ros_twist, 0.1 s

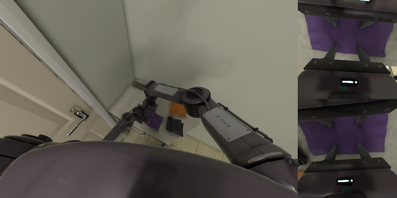R 466 62 815, -14 6 -99, 37 93 0, 64. L 396 89 815, 19 -8 -98, -38 -93 0, 64. Base. Head 9 57. Camera 124 12 1556, 53 8 -84, 15 -99 0

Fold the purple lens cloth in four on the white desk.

right_twist: {linear: {x: 0.000, y: 0.000, z: 0.000}, angular: {x: 0.00, y: 0.00, z: 0.00}}
right_gripper: {position: 0.056}
left_twist: {linear: {x: 0.000, y: 0.000, z: 0.000}, angular: {x: 0.00, y: 0.00, z: 0.00}}
left_gripper: {position: 0.056}
cmd_vel: {linear: {x: 0.000, y: 0.000}, angular: {z: 0.00}}
head: {pan: 0.00, tilt: 0.00}
